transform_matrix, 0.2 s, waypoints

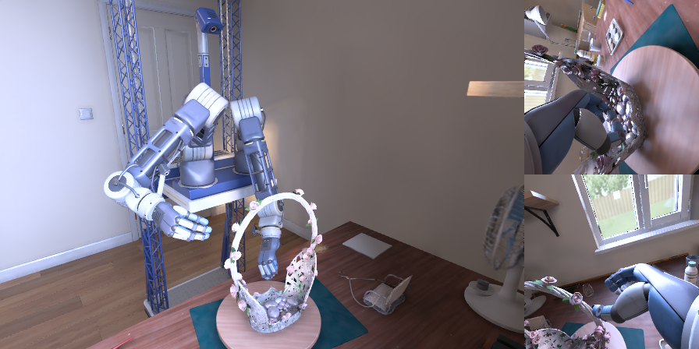R 720 -388 364, 38 82 -42, 91 -42 0, 36, tips 13 15 105, 20 63 105, 5 64 105, -9 34 56. L 710 -166 115, 34 16 -93, -42 91 0, 2, tips 15 -26 90, 16 -44 92, 5 -37 56, -8 -35 50. Camera 1270 -670 678, -74 61 -30, 64 77 0
right matrix: 0.181 0.907 0.381 0.720 0.381 -0.422 0.823 -0.388 0.907 -0.003 -0.421 0.364; gripper: 0.036; thumb: 0.013 0.015 0.105; index: 0.020 0.063 0.105; middle: 0.005 0.064 0.105; ring: -0.009 0.034 0.056
left matrix: -0.842 -0.420 0.338 0.710 -0.389 0.907 0.161 -0.166 -0.375 0.004 -0.927 0.115; gripper: 0.002; thumb: 0.015 -0.026 0.090; index: 0.016 -0.044 0.092; middle: 0.005 -0.037 0.056; ring: -0.008 -0.035 0.050

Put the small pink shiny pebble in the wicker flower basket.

right matrix: 0.181 0.907 0.381 0.721 0.381 -0.422 0.823 -0.388 0.907 -0.004 -0.421 0.363; ring: -0.009 0.033 0.055
left matrix: -0.842 -0.418 0.341 0.752 -0.387 0.908 0.158 -0.178 -0.376 0.001 -0.927 0.092; gripper: 0.000; thumb: 0.014 -0.029 0.089; index: 0.016 -0.041 0.089; ring: -0.008 -0.034 0.050
